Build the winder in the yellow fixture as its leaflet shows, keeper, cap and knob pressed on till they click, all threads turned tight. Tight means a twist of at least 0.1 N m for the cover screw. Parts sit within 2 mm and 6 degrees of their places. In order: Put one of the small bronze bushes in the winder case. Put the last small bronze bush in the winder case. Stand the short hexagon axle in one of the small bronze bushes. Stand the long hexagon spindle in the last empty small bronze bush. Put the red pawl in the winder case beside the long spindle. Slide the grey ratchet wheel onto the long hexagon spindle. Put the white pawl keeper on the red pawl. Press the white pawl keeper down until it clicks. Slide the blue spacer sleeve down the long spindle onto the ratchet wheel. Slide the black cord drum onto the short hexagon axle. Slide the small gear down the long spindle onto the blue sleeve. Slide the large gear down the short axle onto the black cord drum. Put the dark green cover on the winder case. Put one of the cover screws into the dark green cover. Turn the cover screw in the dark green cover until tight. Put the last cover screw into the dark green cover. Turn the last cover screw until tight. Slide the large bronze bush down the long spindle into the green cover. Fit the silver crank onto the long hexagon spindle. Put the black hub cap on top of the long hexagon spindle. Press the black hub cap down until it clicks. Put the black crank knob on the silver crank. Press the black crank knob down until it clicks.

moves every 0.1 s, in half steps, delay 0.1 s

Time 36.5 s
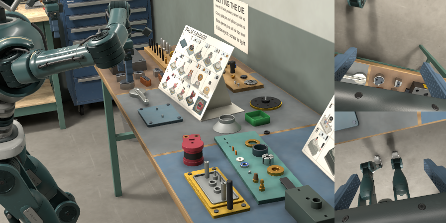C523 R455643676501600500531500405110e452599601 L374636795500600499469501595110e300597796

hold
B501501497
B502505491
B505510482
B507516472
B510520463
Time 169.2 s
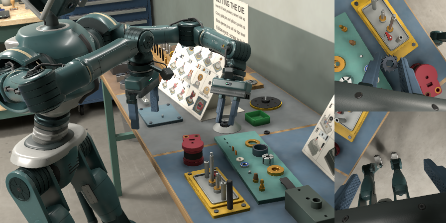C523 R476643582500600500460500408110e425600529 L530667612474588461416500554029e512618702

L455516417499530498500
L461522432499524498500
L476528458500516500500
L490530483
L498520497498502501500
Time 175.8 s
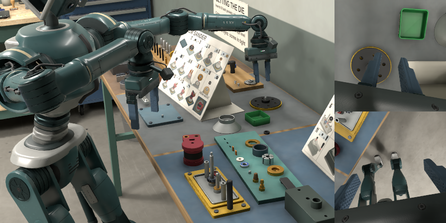C523 R476643582500600500460500408110e425600529 L576676733505599484403501477030e498617745

L462500602504484502500
L461500596504486502500
L461500585504486500500
L465500568503490501500
L473498550503492501500
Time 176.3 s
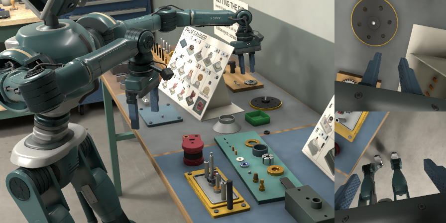C523 R476643583501600500460500408110e425600529 L566676758506599488406501465030e488617757

L485500530
L494500510
hold
hold
hold
hold
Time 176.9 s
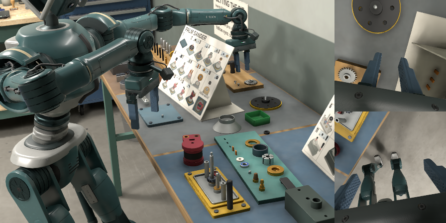C523 R476643582500600500460500408110e425600529 L564676761506599489407501463030e486617759

B499502500
B496505500
B494508500
B492512500
B489515500
B487518500
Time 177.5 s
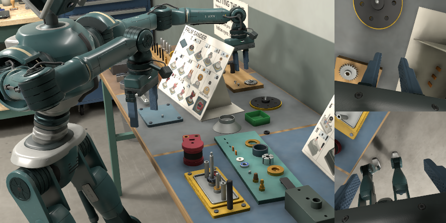C523 R475643586501600500460500408110e424600533 L563676765506599489407501463030e485617763

B485521500
B483524500
B481526501
B480528501
B478531500
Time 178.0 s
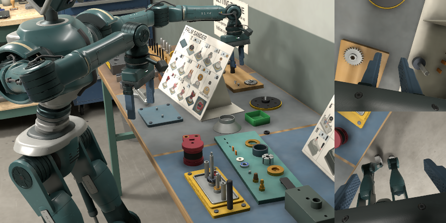C523 R472643601500600500460500408110e421600548 L559676780506599489407501463030e481617778

B476533500
B475534500
B475536500
B474537500
B473538501
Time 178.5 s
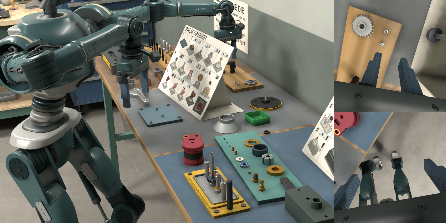C523 R468643623501600500460500408110e416600569 L554676802506599489407501463030e477617800

B473538501
B472539500
B472539500
B473538500
B473537500
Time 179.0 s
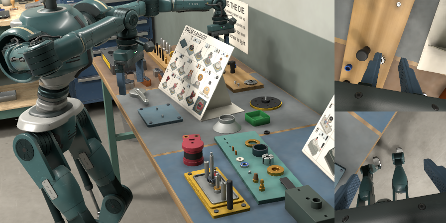C523 R462643649500600500460500408110e411600595 L549676828506599489407501462030e471617825

B474537500
B475535501
B476534501
B477532500
B479530500
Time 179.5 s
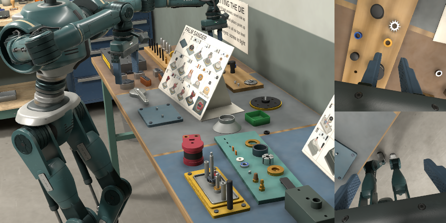C523 R457643675500600500460500408110e405600623 L543676854506599489407501462030e465617853

B480528500
B482525500
B484523500
B486520501
B488517500
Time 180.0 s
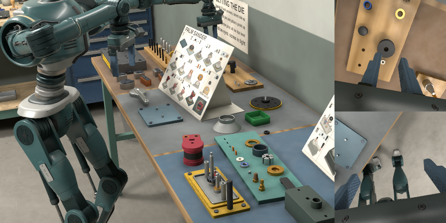C523 R453643692501600500460500408110e401600639 L539676871506599489407501462030e461617870

B490513500
B492510500
B495507500
B497504500
hold
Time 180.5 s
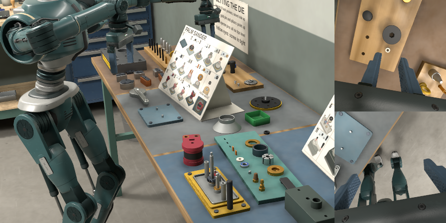C523 R451643699501600500460500408110e400600645 L537676878506599489407501462030e460617875

hold
hold
hold
hold
L499514503
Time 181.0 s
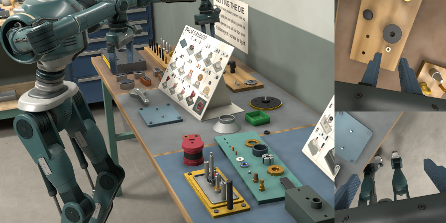C523 R451643699500600500460500408110e400600645 L537676878506599489407501462030e459617876

L500528504
L500548507
L500562507
L499564505
L498558501
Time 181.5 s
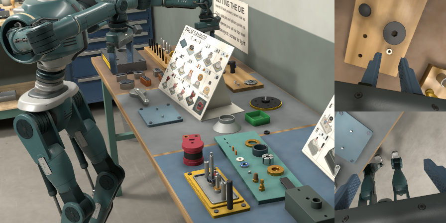C523 R451643699501600500460500408110e400600645 L537688880506599489407501462030e460620875

L500546500498500501500
L500532500
L500514500
hold
L500500500
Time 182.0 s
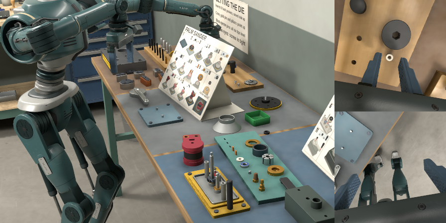C523 R451643699501600500460500408110e400600645 L537697880505599488407500462030e462624873

hold
L500502500
L500514500
L500526500
L500528500
L501522502
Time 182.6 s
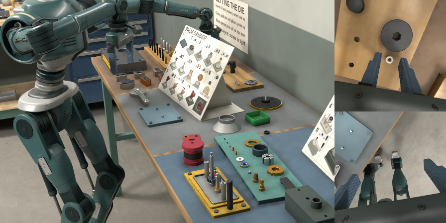C523 R451643699500600500460500408110e400600645 L537700880505599488407500462030e463625872

L500514500
hold
hold
L500500500503500501470
hold
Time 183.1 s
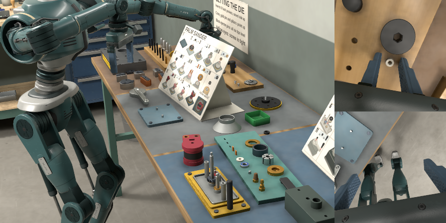C523 R451643699501600500460500408110e400600645 L537703880505599488407500462030e464626871

L500500500500500500500
hold
hold
hold
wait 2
L500482500
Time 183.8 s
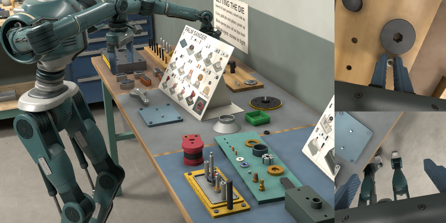C523 R451643699500600500460500408110e400600645 L537703880505599489407500462012e464626871

L500460500
L500438500
L500426500
L500420500
L500422500
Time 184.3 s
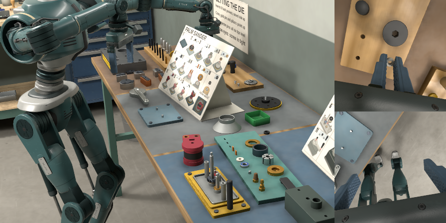C523 R451643699500600500460500408110e400600645 L537686880505599489407501462012e461620875

L502438499
L500456500
L500476500
hold
hold
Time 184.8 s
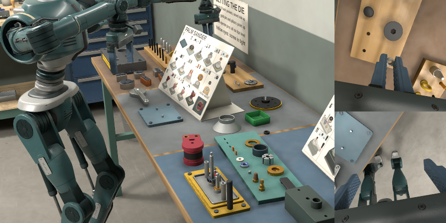C523 R451643699500600500460500408110e400600645 L537676880505599489407500462012e460618875

hold
hold
hold
L501502497
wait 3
B501499500
B502497500
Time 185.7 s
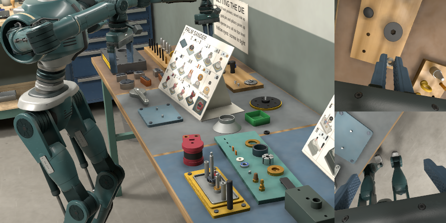C523 R451643699501600500460500408110e400600645 L537676880505599489407500462012e460618875

B505493500
B507489500
B510485500
B512482499
B515479499
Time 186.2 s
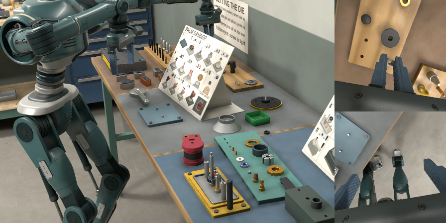C523 R452643694501600500460500408110e401600640 L538676874505599489407500462012e461618870

B517476500
B519474500
B520471499
B521469499
B523466500
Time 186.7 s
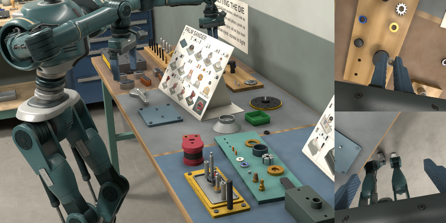C523 R456643677500600500460500408110e404600624 L542676858505599489407500462012e465618854

B525465500
B525463499
B526462499
B526462499
B527462499
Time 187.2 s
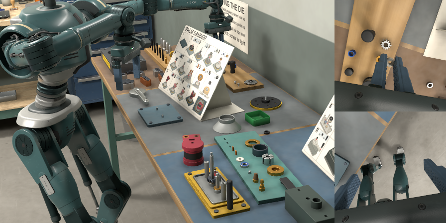C523 R460643654500600500460500408110e408600600 L547676834505599489407500463012e470618830

B527462499
B527462500
B526463500
B524464499
B524465499
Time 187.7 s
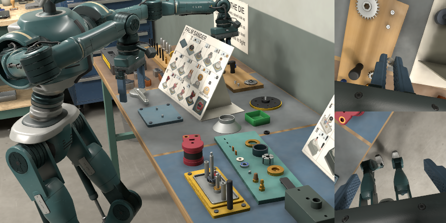C523 R465643626500600500460500408110e414600571 L553676806505599489407500463012e476618800

B523467500
B521469500
B519472499
B518475499
B516477500
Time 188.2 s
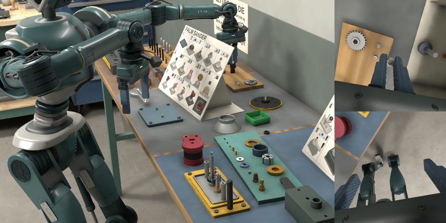C523 R469643607500600500459500409110e417600554 L557676787505599489407500463012e479618784

B514480500
B511483500
B509487499
B507491500
B504494500
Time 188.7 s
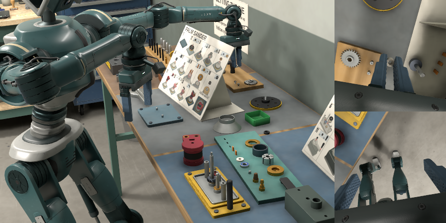C523 R471643595500600500459500409110e419600542 L559676775505599489407500463012e482618771

hold
hold
hold
hold
hold
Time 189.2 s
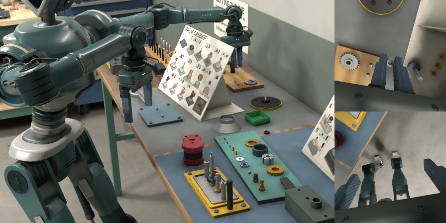C523 R471643594501600500459500409110e419600540 L560676773505599489407500463012e482618770

hold
hold
hold
L500478500
L500452500
L501428495
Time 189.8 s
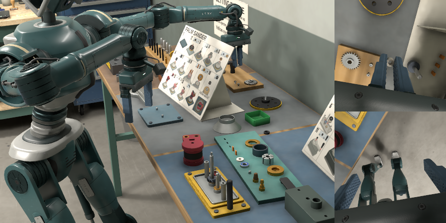C523 R472643593500600500459500409110e419600540 L560673773505599489407500463012e482617770

L506416483
L514426453500498500500
L521446424
L523466404501498502500
L523478399500498500500
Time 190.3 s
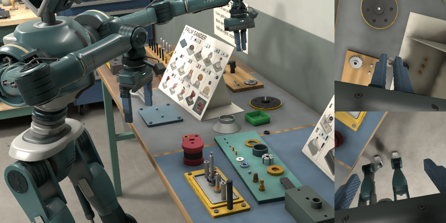C523 R471643593500600500459500409110e419600540 L563654761505599489407501462012e485612766

L519486397500498500500
L515490397498496501500
L511494395
L507496392499498498500
L504498394499498498500e521488468
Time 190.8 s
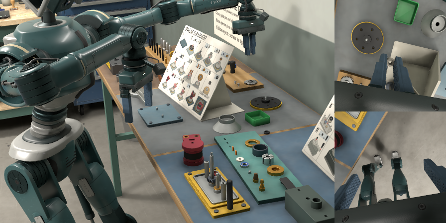C523 R472643593500600500459500409110e420600540 L568651732505599489409500460012e492611758

L501500393500496500500e522490462
L498500395500496500500
L495504395
L492506397500498500500
L486508395500496500500
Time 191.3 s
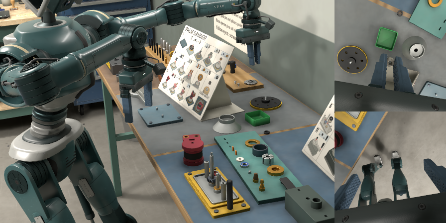C523 R472643593500600500459500409110e420600540 L567652703506599489410501457012e499609747

L484510396
L482510395497498499500
L478512397497496499500
L475516399500496500500
L473518400500498500500
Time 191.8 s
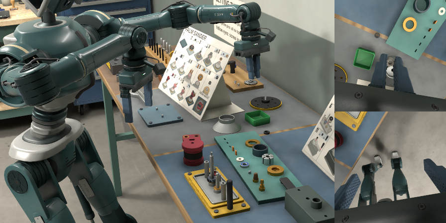C523 R471643593500600500459500409110e420600540 L562655674507599488411501454012e504610734

L470520400500498500500
L467522402500496500500e509500439
L464524405e506500441
L463524406497498499500
L459528408498496501500
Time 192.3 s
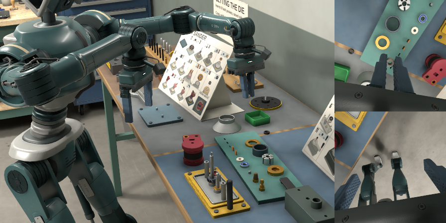C523 R471643593501600500459500409110e420600540 L553661647507599489412501452012e507610718

L456528407500496500500
L453530409
L450534413500498500500
L450536416498496501500
L446540418
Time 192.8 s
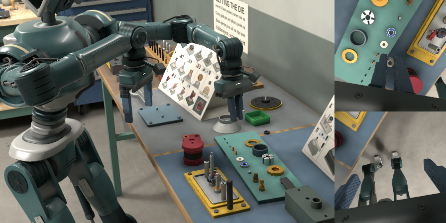C523 R471643593500600500459500409110e420600540 L540669623507599489414500449012e507614700

L444546422499498498500
L445552428499498498500
L449558435500498500500
L457566449500498500500
L471568466
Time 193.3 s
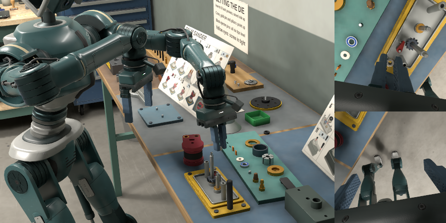C523 R471643593500600500459500409110e420600540 L526683603507599489415500448012e502620683

L484556484
L494540494
L500522500500498500500
hold
hold
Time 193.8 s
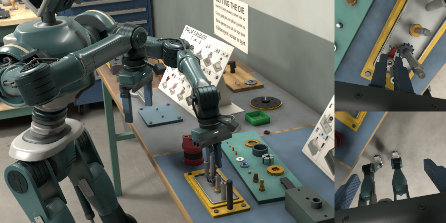C523 R472643593500600500459500409110e420600540 L523695600508599489415500447012e499627677

hold
hold
hold
L501498502
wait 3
L500502500
L499504498
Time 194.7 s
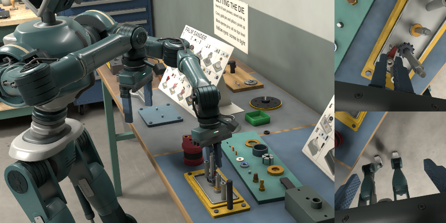C523 R471643593500600500459500409110e419600540 L523695600508599489415500447012e499627678

L499510498
L500512500
L500514500498500501500
L500512500
hold
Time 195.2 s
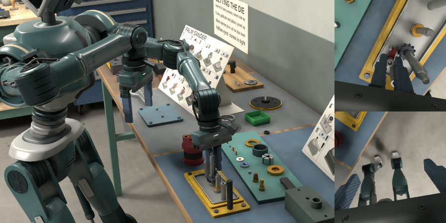C523 R471643593500600500459500409110e419600540 L522697600507599488415500447012e499628677

hold
hold
L500500500500500500510
L500500500500500500505
hold
hold
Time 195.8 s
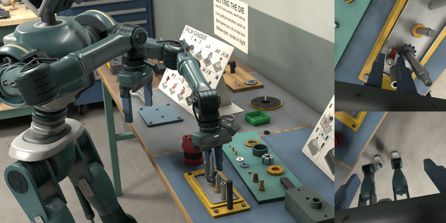C523 R471643593500600500459500409110e419600540 L523698600507599488415500447017e499629678

L500498500503500501500
L501494502506500503500
L498490501510500506500
L497486502514500508500
L497486502512500509500
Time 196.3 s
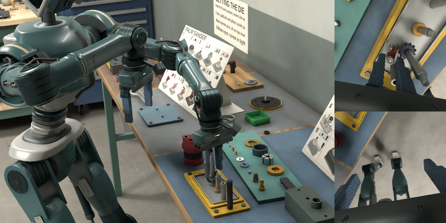C523 R472643593500600500459500409110e419600540 L522696600504600494416500446017e497628675

L499490503508500507500
L501496502506500503500
L500498500
hold
hold
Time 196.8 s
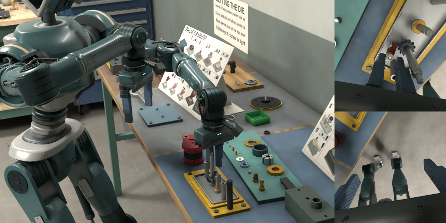C523 R471643593500600500459500409110e420600540 L522694600500600500415500447017e494627669

L500500500500500500491
hold
hold
hold
L500502500
L500506500
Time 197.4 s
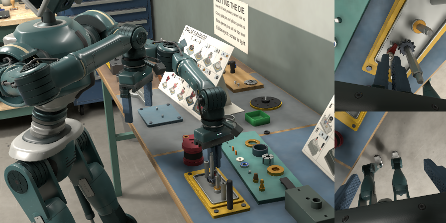C523 R471643593500600500459500409110e419600540 L522694600500600500415500447007e494627669

L500512500
L500514500
L500510500
hold
L500504500
hold
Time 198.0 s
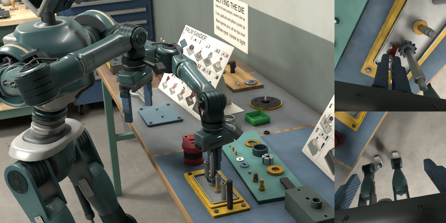C523 R471643593501600500459500409110e419600540 L522697600500600500415500447007e493628669

hold
L500512500
L500520500
L500526500
L500530500
L500534500
L500538500
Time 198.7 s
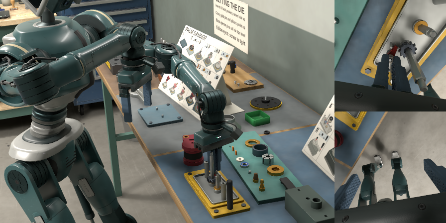C523 R471643594501600499459500409110e420600540 L522697600501600500415500447007e493629668

hold
hold
L500518500
L503494501
L513460506497496499500
L525426516495492499525
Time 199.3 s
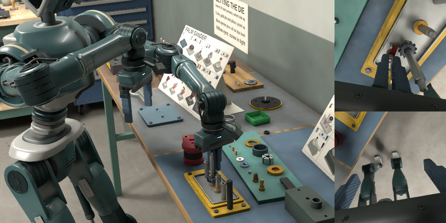C523 R472643593500600500459500409110e419600540 L522697600500600500415500447007e493628668

L543420531494488497500
L560432544495488496500
L570446554495486496500
L574458561495486496500
L574466566495486496500
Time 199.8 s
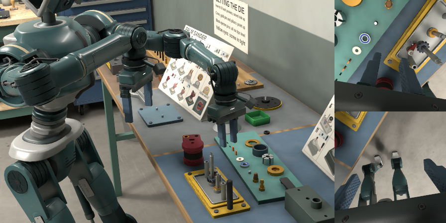C523 R472643593501600500459500409110e419600540 L537677611504600495422500437032e502618683

L574470568494484494500
L572476574494484494500
L570480578494484494500
L566482580494484494500
L563484582494484494500
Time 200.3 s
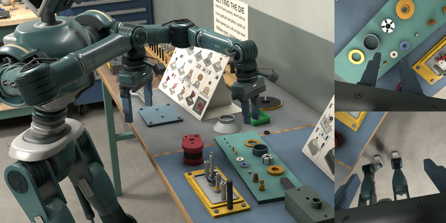C523 R472643593501600500459500409110e419600540 L557670631510599491433500426032e506615698

L560486585494484494500
L558488589496484493500
L553490589496484493500
L552490590496482493500
L548490592495482491500
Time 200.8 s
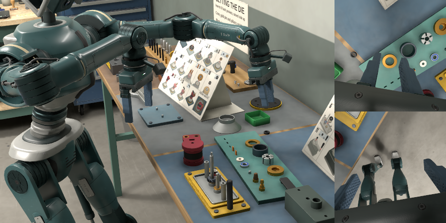C523 R471643593501600500459500409110e419600540 L572667653517598489443500418032e508614711

L544490597495482491500
L540490599496484493500
L539492600498484492500
L534494600498482492500
L529494603498482492500
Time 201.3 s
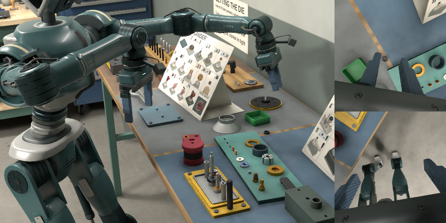C523 R472643593501600500459500409110e419600540 L584664682527596489459501409032e505614730

L525496603498482492500
L522496603497484490500
L517498603497484490500e478496559
L514498605498484492500
L510500607499484494500
